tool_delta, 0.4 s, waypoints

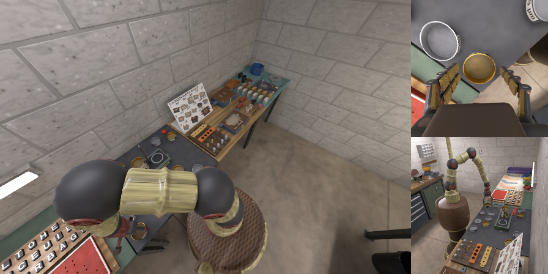R -368 911 62, 0 100 0, 100 0 7, 96. Base. Camera 960, 0 78 62, 100 0 0

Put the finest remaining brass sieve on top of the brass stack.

R500499514500500499473 B500500500
